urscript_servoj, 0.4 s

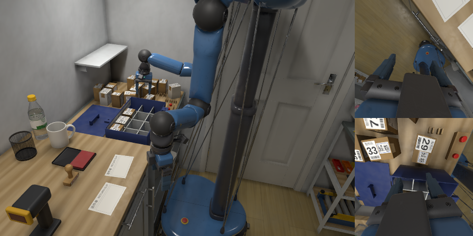R joints -7 2 104 0 -103 80, 453 -169 962, 5 0 -100, -96 -29 -5, 64. L joints 75 -6 119 0 -113 -40, 160 510 1000, 0 0 -100, 56 -83 0, 94. Torso joints 833. Base. Camera 11 1117 1639, 14 -83 -53, -98 -21 6
servoj([-0.1261, 0.0326, 1.8071, -0.0049, -1.7891, 1.4028]) # right
rq_move(82) # right
servoj([1.3047, -0.1046, 2.0795, -0.0016, -1.9770, -0.7059]) # left
rq_move(0) # left
set_torso([0.833])
set_base([0.000, 0.000, 0.0000])

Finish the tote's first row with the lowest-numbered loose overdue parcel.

servoj([0.0369, 0.0159, 1.8110, 0.0049, -1.8278, 1.6326]) # right
servoj([1.3045, -0.1038, 2.0781, -0.0020, -1.9765, -0.7058]) # left
